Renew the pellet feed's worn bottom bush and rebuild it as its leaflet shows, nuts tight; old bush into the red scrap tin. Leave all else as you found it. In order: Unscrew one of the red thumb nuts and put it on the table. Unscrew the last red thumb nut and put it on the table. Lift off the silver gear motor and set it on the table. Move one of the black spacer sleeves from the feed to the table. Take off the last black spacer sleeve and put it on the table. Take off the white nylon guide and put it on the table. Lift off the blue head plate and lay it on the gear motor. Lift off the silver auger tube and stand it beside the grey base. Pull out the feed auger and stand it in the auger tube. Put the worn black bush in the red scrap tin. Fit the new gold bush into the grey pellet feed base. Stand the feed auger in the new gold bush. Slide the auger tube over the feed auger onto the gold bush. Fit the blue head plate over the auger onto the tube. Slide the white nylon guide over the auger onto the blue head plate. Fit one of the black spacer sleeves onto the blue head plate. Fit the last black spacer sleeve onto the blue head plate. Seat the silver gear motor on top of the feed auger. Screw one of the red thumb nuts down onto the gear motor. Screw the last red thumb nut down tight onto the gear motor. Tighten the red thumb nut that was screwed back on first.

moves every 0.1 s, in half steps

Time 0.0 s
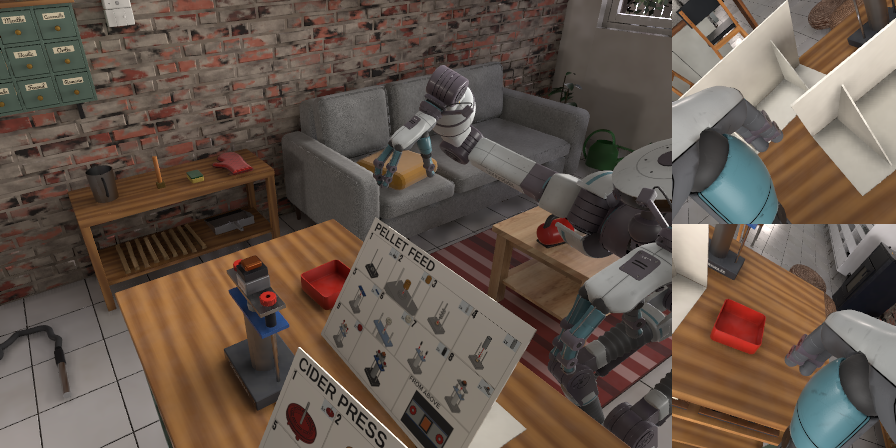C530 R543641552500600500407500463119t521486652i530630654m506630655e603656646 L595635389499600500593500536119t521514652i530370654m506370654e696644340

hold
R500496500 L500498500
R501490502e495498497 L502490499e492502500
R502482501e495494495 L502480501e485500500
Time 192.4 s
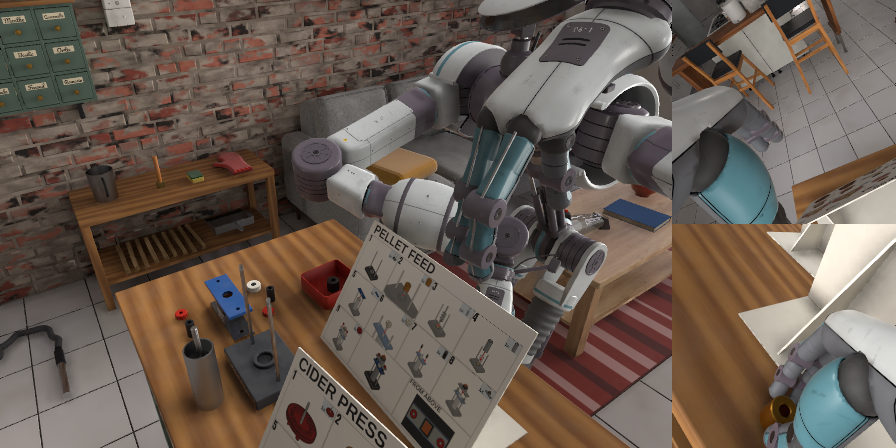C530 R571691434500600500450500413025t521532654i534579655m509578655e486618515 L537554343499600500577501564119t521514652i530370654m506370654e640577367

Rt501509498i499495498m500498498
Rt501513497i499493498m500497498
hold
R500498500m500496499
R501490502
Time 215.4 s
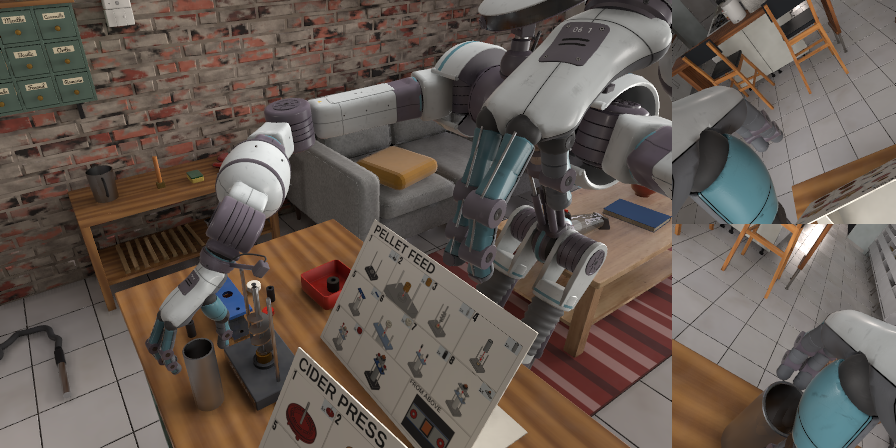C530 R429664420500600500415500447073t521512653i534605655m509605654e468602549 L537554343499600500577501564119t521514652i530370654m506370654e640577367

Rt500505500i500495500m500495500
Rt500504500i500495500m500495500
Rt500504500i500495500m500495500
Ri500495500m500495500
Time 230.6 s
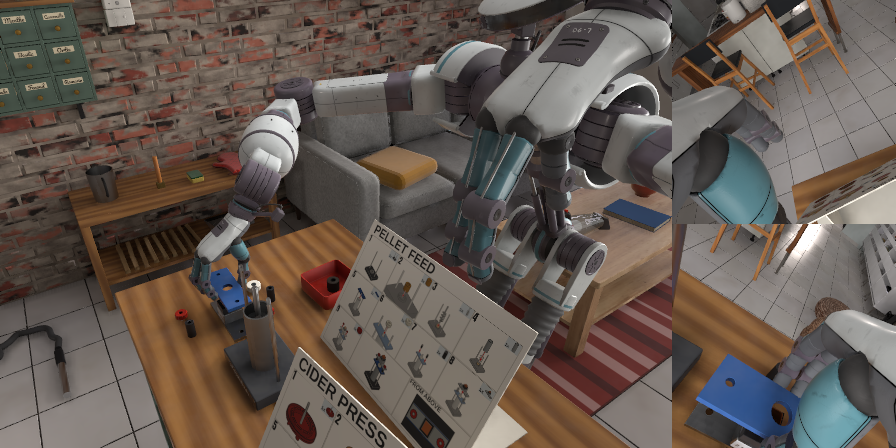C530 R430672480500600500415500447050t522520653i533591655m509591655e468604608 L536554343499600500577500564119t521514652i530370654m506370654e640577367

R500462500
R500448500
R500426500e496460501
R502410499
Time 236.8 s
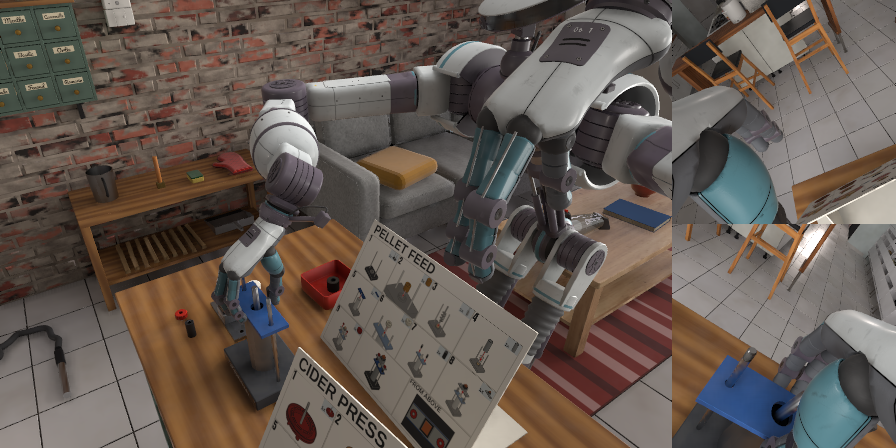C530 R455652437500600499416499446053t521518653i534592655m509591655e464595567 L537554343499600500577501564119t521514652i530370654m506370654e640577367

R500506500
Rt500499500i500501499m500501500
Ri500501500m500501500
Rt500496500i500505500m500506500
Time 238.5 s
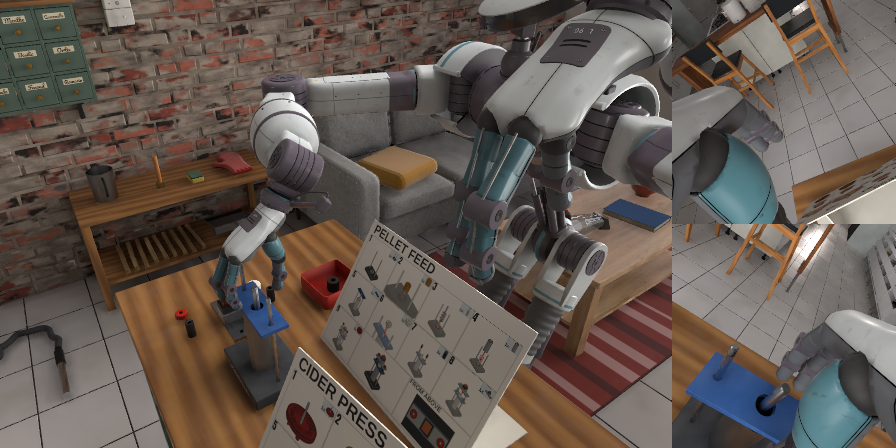C530 R454647443499600499416499446070t521513653i534603655m509603655e464592573 L537554343499600500577501564119t521514652i530370654m506370654e640577367

R434496568502502499500
R426504579e503494576
R433512587
R443514593
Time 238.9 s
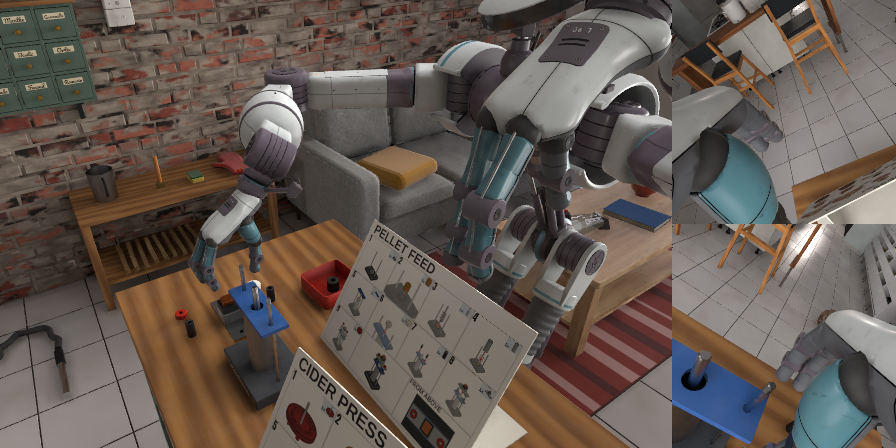C530 R440647459500600500415500447070t521513653i534603655m509603655e464591589 L536553343499600500577501564119t521514652i530370654m506370654e640577367

R457522599
R469526604
R484532606
R496536605
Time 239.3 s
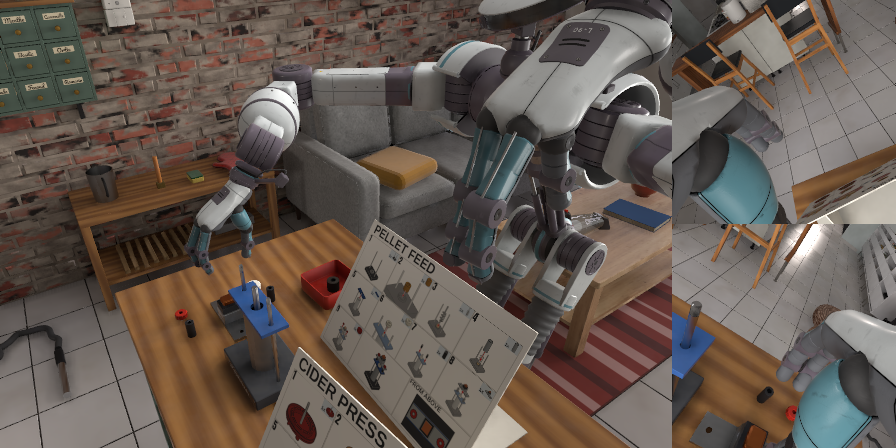C530 R434652480500600500415500447070t521513653i534603655m509603655e468594610 L536554343499600500577501564119t521514652i530370654m506370654e640577367

R508540602e531508597
R517548599502502499500
R522554587
R524562572
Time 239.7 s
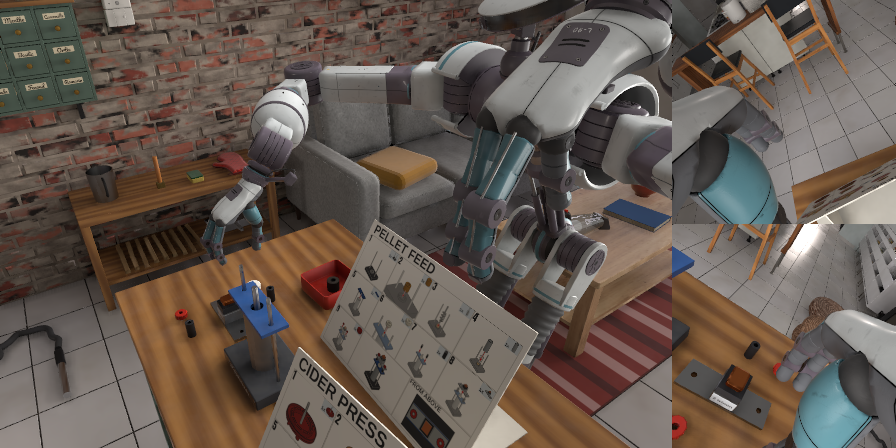C530 R436662500499600500415499447070t521513653i534603655m509603655e475597629 L537554344499600500577501564119t521514652i530370654m506370654e640577367

R520568550
R512564528
R505552509
R500536500
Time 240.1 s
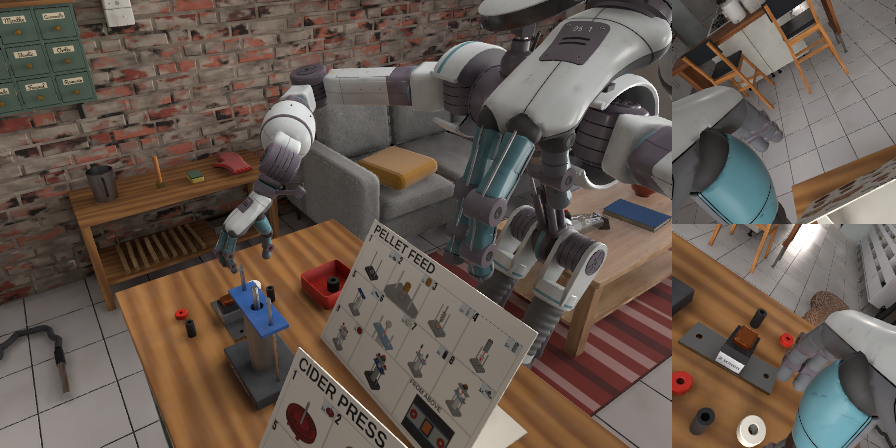C530 R439675508500600500415500447070t521513653i534603655m509603655e478602635 L537553344499600500577501564119t521514652i530370654m506370654e640577367

R501520498
hold
hold
hold
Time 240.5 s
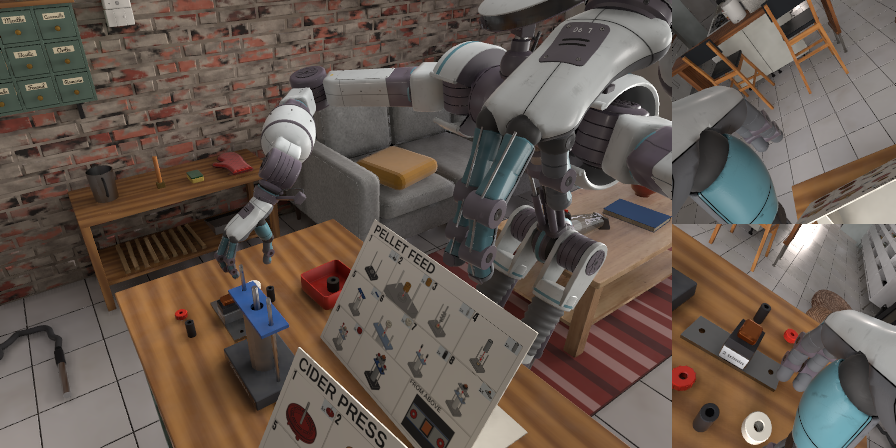C530 R440677507500600500415500447070t521513653i534603655m509603655e478603634 L537554343499600500577501564119t521514652i530370654m506370654e640577367

hold
R500508500t500503500i500496500m500496500
R500516500t500507500i500493500m500493500
R502532499t500510500i500495500m500495500e499506496
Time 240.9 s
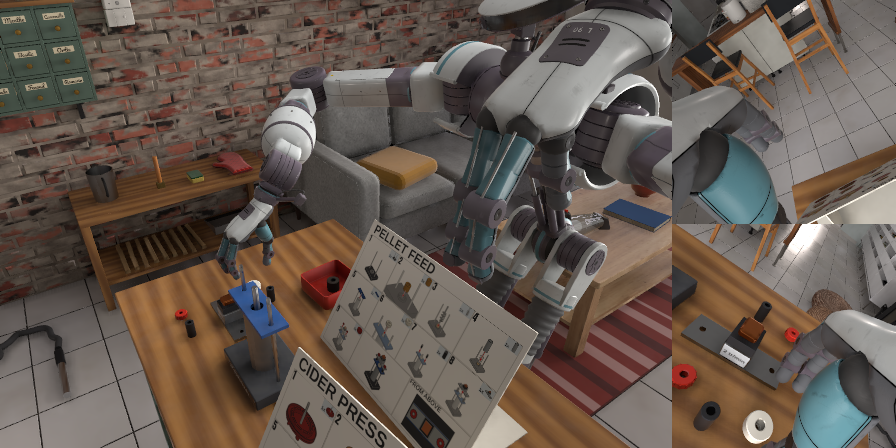C530 R440679507500600500415500447064t521515653i534599655m509600655e478604634 L537554343499600500577501564119t521514652i530370654m506370654e640577367

R502544499t500504500i500495500m500495500
R502548499t500503500i500495500m500495500
R501544498t500500499i500499500m500499500
R501534498t500507499i500497500m500497499
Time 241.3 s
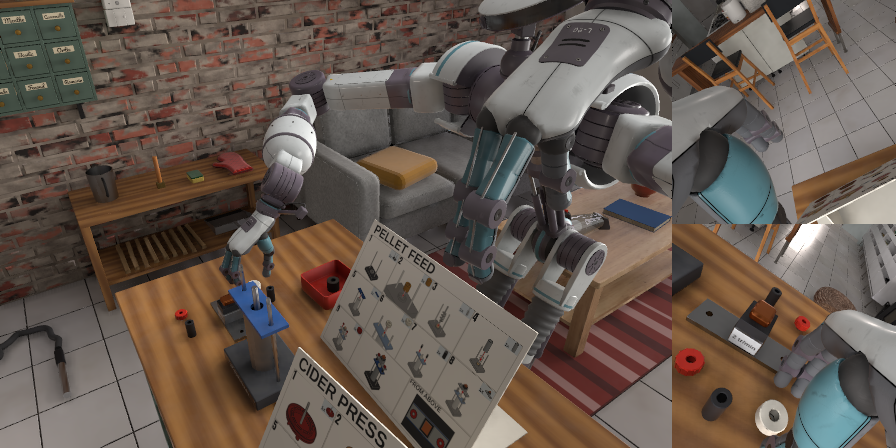C530 R440688507500600501415500447052t521521653i534594655m509594655e478607633 L537554343499600500577500564119t521514652i530370654m506370654e640577367

R500522500t500501500i500499500m500499500
R501512502t500503500i500497500m500497500
Rt500499500i500499500m501500500
R500500500i500501500
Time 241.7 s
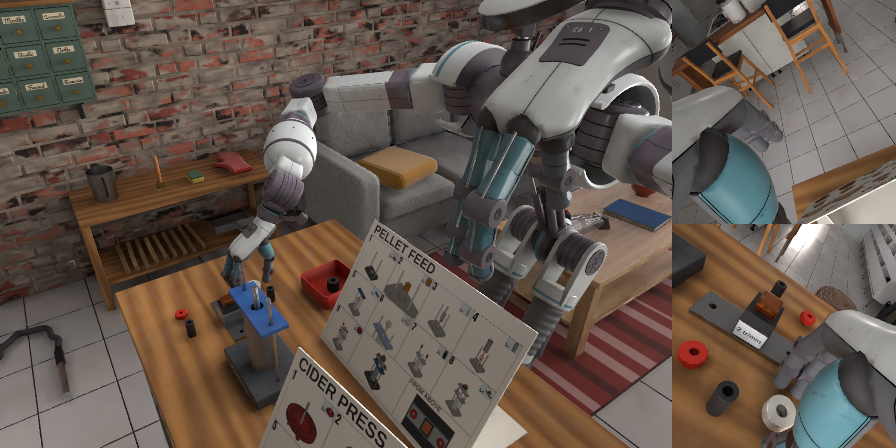C530 R440691507500600500415500447047t521524653i534592655m509592654e478608632 L537553343499600500577501564119t521514652i530370654m506370654e640577367

Ri500501500m500501500
Rt500501500i500498500m500498500
Rt500504500i500495500m500495500
Ri500495500
Rt500504500i500495500m500495500
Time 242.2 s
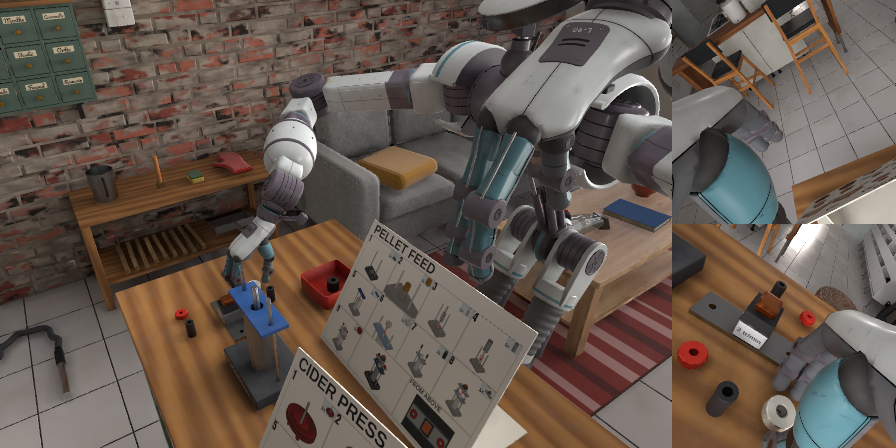C530 R440691507500600500415500447042t521526653i534588655m509589654e478608632 L537554343499600500577501564119t521514652i530370654m506370654e640577367

Rt500503500i500495500m500495500
Rt500503500i500495500m500495500
Rt500503500i500495500m500495500
Rt500503500i500495500m500495500
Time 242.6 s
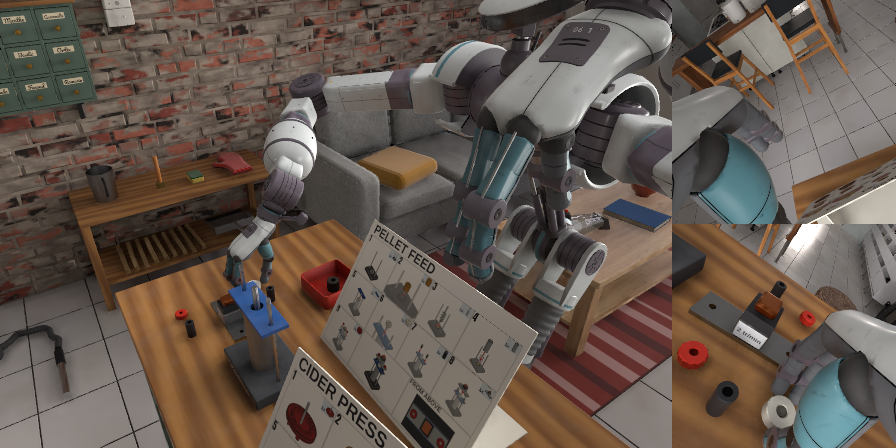C530 R440691507500600500415500447032t522530653i534582655m509583654e478608632 L537554343499600500577501564119t521514652i530370654m506370654e640577367

Rt500503500i500495500m500495500
Rt500499500i500495500m500495500
Rt500503500i500499500m500499500
Rt500509499i499497499m499498499
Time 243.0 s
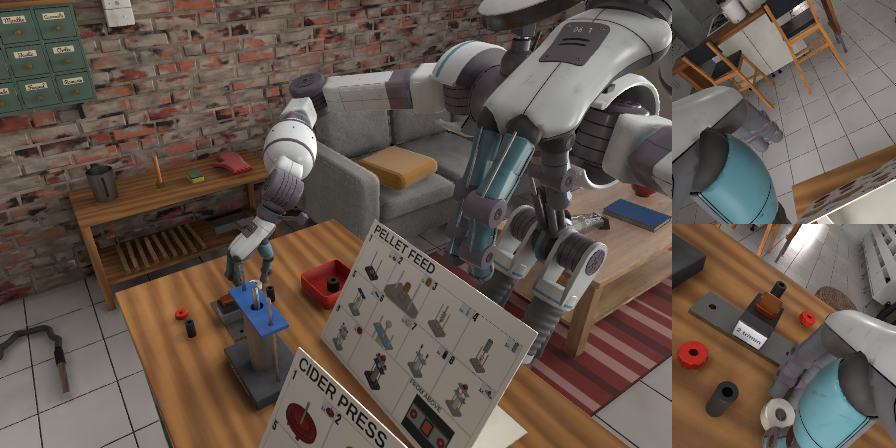C530 R440691507500600500415500447029t521529653i534578655m509579655e478608632 L537554343499600500577501564119t521514652i530370654m506370654e640577367

Rt501515497i499496498m499497498
Rt501514497i499494498m499495498
R500500500t501515497i499491498m500492498
R500492500
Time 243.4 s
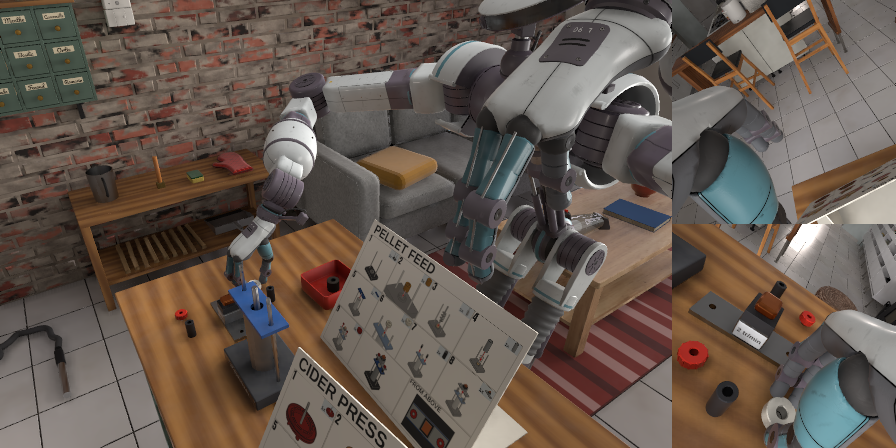C530 R440691507500600500415500447026t521533653i534579655m509579654e478608632 L537554343499600500577501564119t521514652i530370654m506370654e640577367

R499482498
R504464493
R510448485
R520430467e486472481
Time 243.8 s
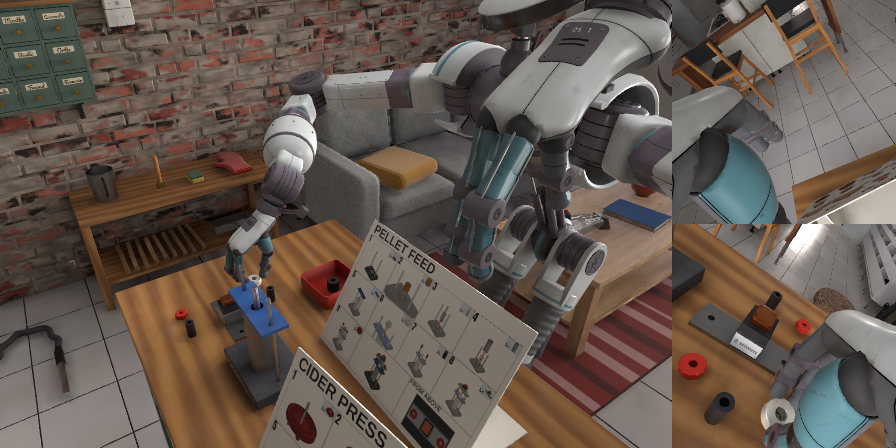C530 R441684506500600500415500447026t521532653i534578655m509578655e478606632 L536554344499600500577501564119t521514652i530370654m506370654e640577367

R526420451
R532418437
R536420430
R537420423
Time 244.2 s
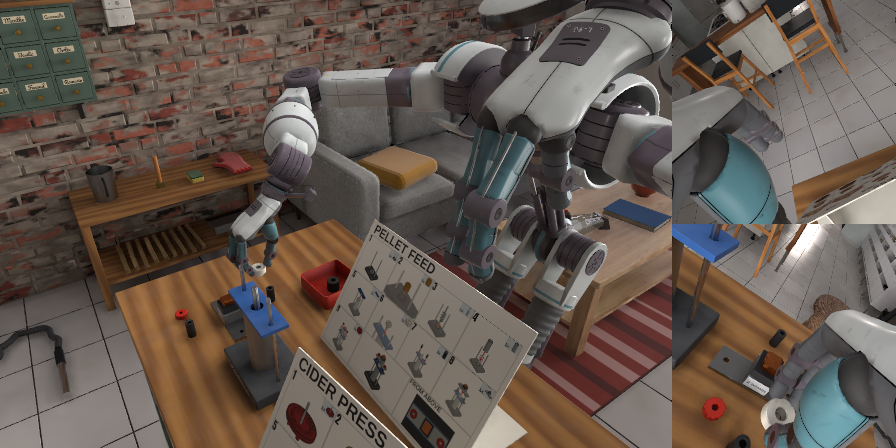C530 R447668494500600500415500447026t521532653i534578655m509578655e473601623 L537554343499600500577501564119t521514652i530370654m506370654e640577367

R536422421e471468425
R536424419e472464423
R535424418
R533428416
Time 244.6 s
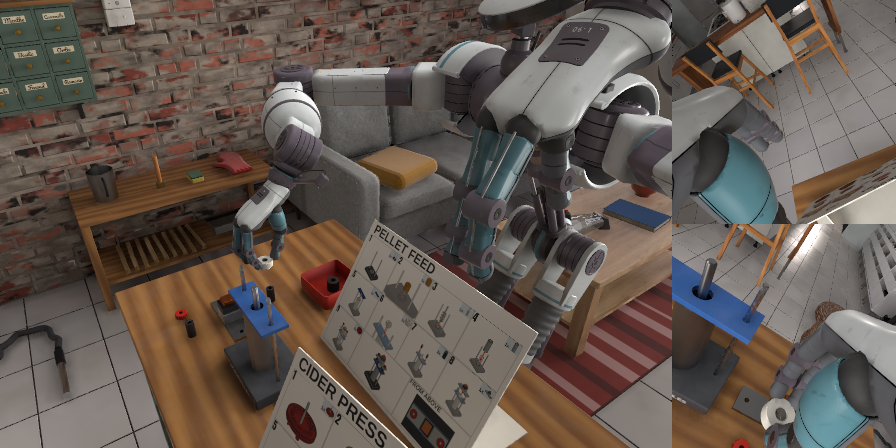C530 R455651477500600500415500447026t521532653i534578655m509578655e467594607 L537554344499600500577500564119t521514652i530370654m506370654e640577367

R530432413
R526434408
R522438407500498500500
R513442405
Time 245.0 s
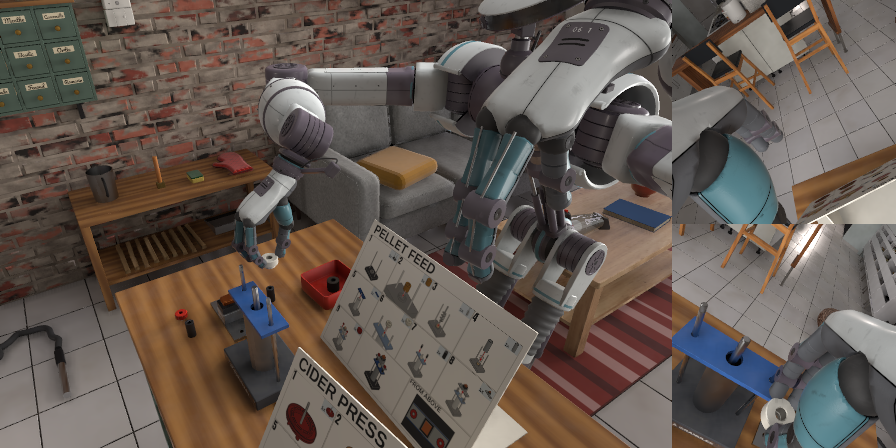C530 R460638458500600501415500447026t521532653i534578655m509578655e464588587 L537554343499600500577501564119t521514652i530370654m506370654e640577367

R503452408
R490468420
R480484435498500501500
R473496456
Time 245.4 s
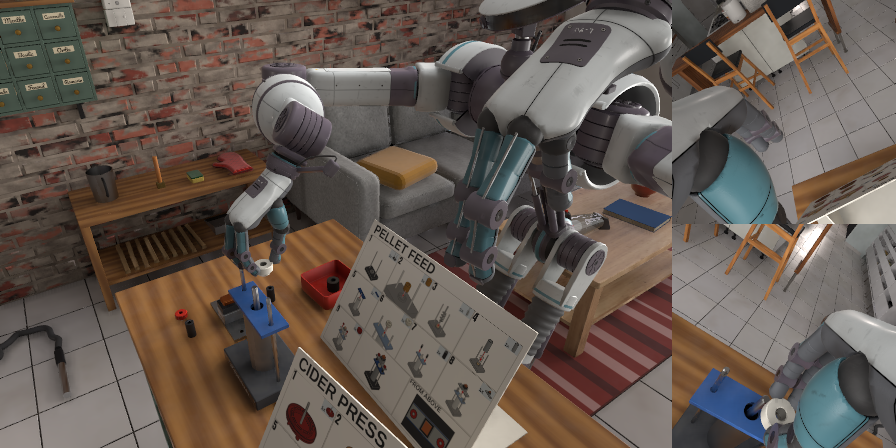C530 R459630441500600501415501447026t521532653i534578655m509578655e464584570 L537554343499600500577500564119t521514652i530370654m506370654e640577367

R476504473
R485510490t502516496i499493498
R495512495
hold
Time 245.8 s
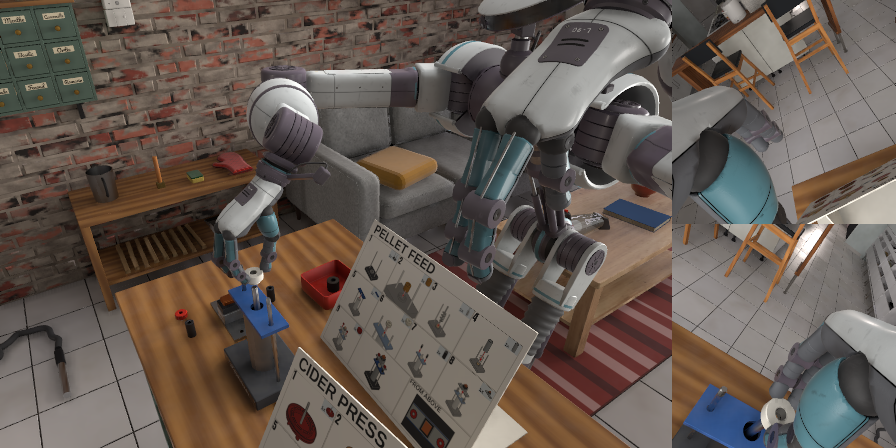C530 R455632437500600500415500447025t521532653i534578655m509578655e465585567 L536554343499600500577501564119t521514652i530370654m506370654e640577367

R500504500
hold
hold
Rt500509498i500495499m500495498
